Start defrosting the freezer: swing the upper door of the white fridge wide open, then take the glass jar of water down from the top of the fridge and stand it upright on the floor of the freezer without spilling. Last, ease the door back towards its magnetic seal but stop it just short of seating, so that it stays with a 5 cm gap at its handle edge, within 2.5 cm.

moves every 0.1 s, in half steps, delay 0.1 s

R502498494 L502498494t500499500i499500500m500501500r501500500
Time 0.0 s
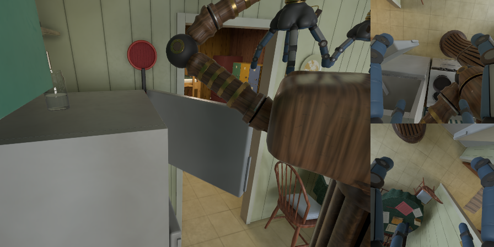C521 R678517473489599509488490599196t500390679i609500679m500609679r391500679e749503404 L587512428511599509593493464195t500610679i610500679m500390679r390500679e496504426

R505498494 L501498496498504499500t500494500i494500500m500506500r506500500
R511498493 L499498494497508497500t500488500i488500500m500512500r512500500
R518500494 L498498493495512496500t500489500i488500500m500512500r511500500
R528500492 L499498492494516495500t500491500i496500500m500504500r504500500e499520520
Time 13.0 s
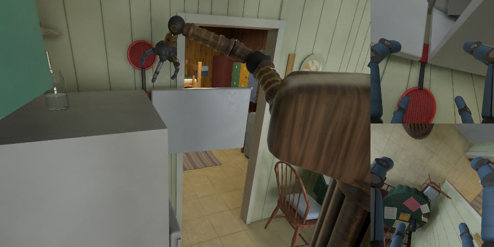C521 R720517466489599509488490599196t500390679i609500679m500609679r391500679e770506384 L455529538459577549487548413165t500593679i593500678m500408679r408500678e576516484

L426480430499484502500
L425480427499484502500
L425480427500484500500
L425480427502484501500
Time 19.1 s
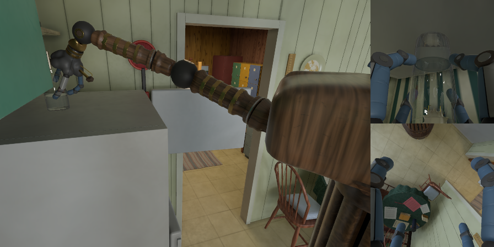C521 R720517466489599508488490599196t500390679i609500679m500609679r391500679e771507385 L357543466437577513539545420099t500557679i557500679m500439679r439500679e499525447

Lt500495500
Lt500495499i492500499m500508499r508500499
Lt500484495i474500492m500526493r526500493
Lt500473489i459500484m500542485r541500485
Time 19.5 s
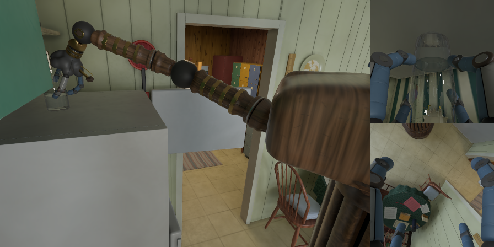C521 R720517466489599508488490599196t500390679i609500679m500609679r391500679e771507385 L357543466437577513539545420094t500554679i556500679m500440679r441500679e499525447

L502492494t500470488i457500481m499544482r544499482
L502484494i458501482m497542484r543499483
L504476493i460504483m495540485r542498484
L504468493i461507484m493539485
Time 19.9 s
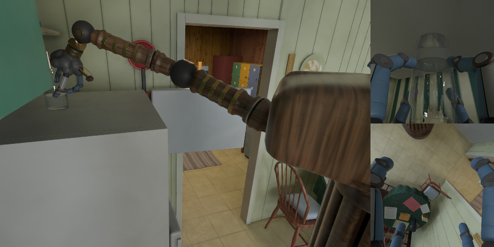C521 R720517466489599508488490599196t500390679i609500679m500609679r391500679e771507384 L357542467438577512540545420086t500552678i551496677m504446678r445503678e498524445

L505462494m492537485r540495484
L506460492500500503500i462509483
L506468492
L505478494i462511483m491537485r540494484
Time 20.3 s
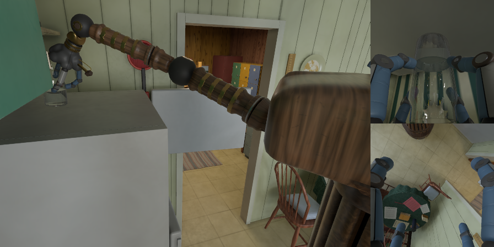C521 R720517466489599508488490599196t500390679i609500679m500609679r391500679e771507384 L357536466437577512539545420086t500552678i551496677m504446678r445503678e497520442

hold
Li462512483m489537485r540493484
hold
Li462513483r540492484
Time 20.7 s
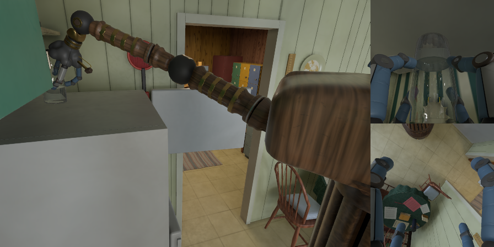C521 R720517466489599508488490599196t500390679i609500679m500609679r391500679e771507385 L357535466437577512539545420086t500552678i551496677m504446678r445503678e497520441

L505492494
Lt500470488i462514483m488537485
L511492496
L521492500i462516483m487537485r541491483
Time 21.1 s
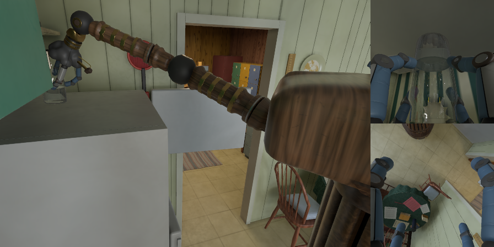C521 R720517466489599508488490599196t500390679i609500679m500609679r391500679e771507384 L357534466437577513539545420086t500552678i551497677m504446678r445503678e497520442

L530492504
L538492508i463517483m486536485r541490483e526512540
L548492511e536512548
L558490515t500471488i463518483m485536485
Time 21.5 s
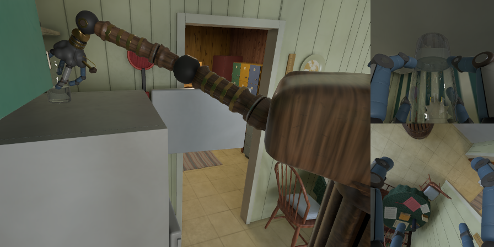C521 R720517466489599508488490599196t500390679i609500679m500609679r391500679e771507385 L364534469437577513539545420086t500552678i551497677m504446678r445502678e505521452

L573488519
L584488524i463519484m484536486r542489483
L593488526
L599488528t500470488i463519484m483535486
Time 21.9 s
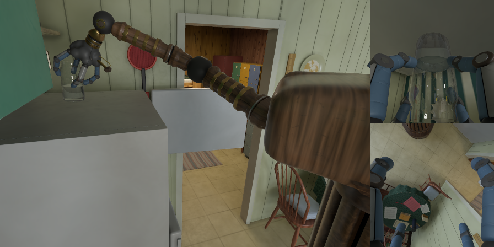C521 R720517466489599508488490599196t500390679i609500679m500609679r391500679e771507384 L380533475437576513539546420086t500553678i551498678m504447677r445502678e522521467

L601488529
L599488531i463520483m482535485r542488482
L598488530
L598488530i464521483m481534486e582514540
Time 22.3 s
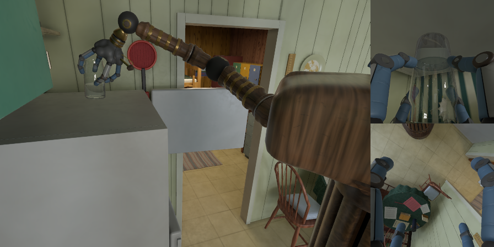C521 R720517466489599508488490599196t500390679i609500679m500609679r391500679e771507384 L402531482437576513538546420086t500553678i551498678m504447677r445502678e543522478

L598488530
L599490531
L602490531i464522483m480534486r543487482
L602490531
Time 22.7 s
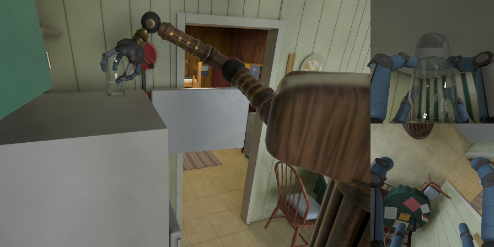C521 R720517466489599508488490599196t500390679i609500679m500609679r391500679e771507384 L423530490437576513539546420086t500553678i551498678m504447677r445502678e562524485

L601492532m479534486
L599494531e581528515
L598498530m478534486
L598502530
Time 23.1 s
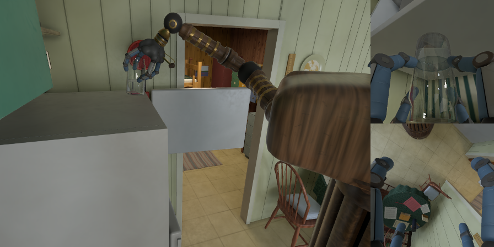C521 R721517466489599508488490599196t500390679i609500679m500609679r391500679e770507384 L445530498437576513539546420086t500553678i551498678m504447677r445502678e581529489

L598506530
L598514530t501470488m477534485r543486481
L593528529t501470488i465523483m476534485
L585546526
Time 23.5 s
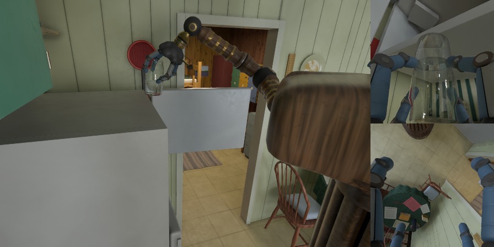C521 R720517466489599508488490599196t500390679i609500679m500609679r391500679e770507385 L467533506437576513539546420086t500553678i551498678m504447677r445502678e601536489

L570564522t501470488i465523484r542486482
L557578516e558574496
L542586512e552580494
L530592507e543574492
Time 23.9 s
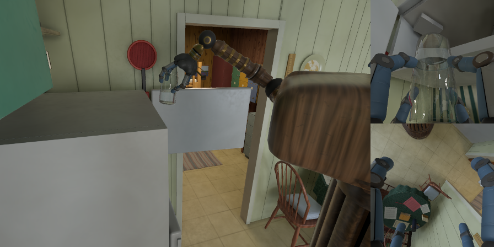C521 R721517466489599508488490599196t500390679i609500679m500609679r391500679e770507385 L481550512437576513539546420086t500553678i551498678m503447677r445502678e614552488

Re498502509 L520594504e535574490
L514594502
L513596500500498500500
L510596501500496500500
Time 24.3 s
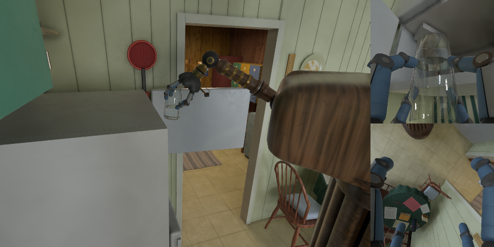C521 R720517466489599508488490599196t500390679i609500679m500609679r391500679e770507385 L485573514437577513539546420086t500553678i551498678m503447677r445502678e621568486

L507596501500496500500
L503596500500494500500t501469488m476534485r542485482e511574483
L500596500500494500500e507574482
L500596503500494500500
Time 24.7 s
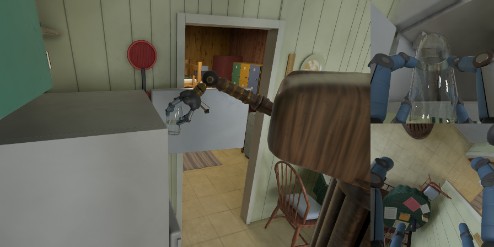C521 R721517466489599508488490599196t500390679i609500679m500609679r391500679e770507385 L486596515436576510542546422086t500553678i551498678m503447677r445502678e623584482

L497596503500490500500
L497596503500488500500
L496594502500488500500
L492594501500488500500e490558481
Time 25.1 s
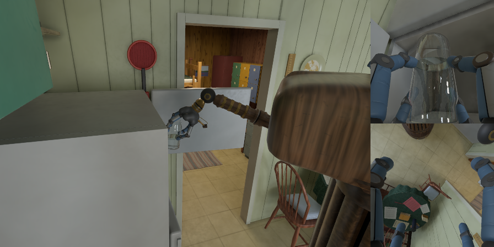C521 R720517466489599508488490599196t500390679i609500679m500609679r391500679e770507385 L484619517436577505549545425086t500553678i551498678m503447677r445502678e623597478

L483592496500486500500e480556483
L473592488500484500500
L460582479502486501500
L447570466500488500500t501470488i465523483r542484482
